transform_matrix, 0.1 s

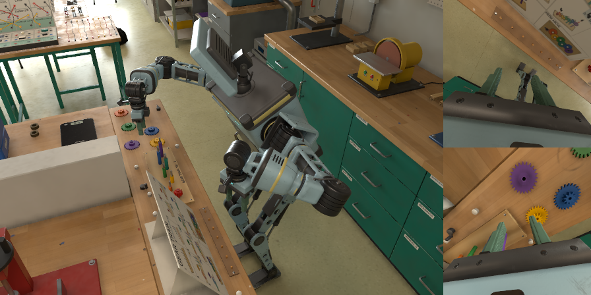R 484 -286 123, 0 1 -100, -46 -89 -1, 48. L 345 383 194, 0 0 -100, 31 -95 0, 60. Base. Camera 777 1168 1131, -34 -71 -62, -90 44 -1
right matrix: 0.889 -0.458 0.002 0.484 -0.458 -0.889 0.011 -0.286 -0.003 -0.010 -1.000 0.123; gripper: 0.048
left matrix: 0.950 0.311 -0.005 0.345 0.311 -0.950 -0.002 0.383 -0.005 0.000 -1.000 0.194; gripper: 0.060
base: 0.000 0.000 0.000

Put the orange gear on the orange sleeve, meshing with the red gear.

right matrix: 0.841 -0.541 -0.001 0.487 -0.541 -0.841 0.003 -0.340 -0.002 -0.002 -1.000 0.117
left matrix: 0.950 0.311 -0.004 0.345 0.311 -0.950 -0.002 0.383 -0.005 0.000 -1.000 0.195
